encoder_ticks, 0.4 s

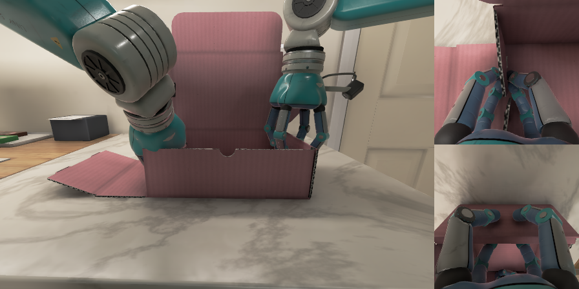R joints 93 38 -77 87 -83 86 108, 490 -86 51, 0 3 -100, -76 65 3, 21, tips 0 -21 121, 20 0 121, 0 14 118, -14 0 118. L joints 103 44 -102 120 -128 76 66, 492 137 19, 63 11 -77, 60 -69 40, 1, tips 0 7 123, 9 0 124, 0 -7 123, -8 0 123. Torso joints 375. Base. Head 6 15. Camera 170 10 145, 96 10 -26, 10 -99 0
3109,2478,1176,3035,1106,3026,3276,21,0,-21,121,20,0,121,0,14,118,-14,0,118,3216,2549,882,3416,597,2915,2802,1,0,7,123,9,0,124,0,-7,123,-8,0,123,375,0,0,2048,2115,2218

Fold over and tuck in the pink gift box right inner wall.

3045,2552,1252,3074,1158,2942,3226,45,0,-26,123,26,0,123,0,33,125,-34,0,125,3209,2542,874,3415,579,2918,2810,0,0,-2,118,-6,2,115,2,7,116,6,2,115,374,0,0,2048,2115,2218
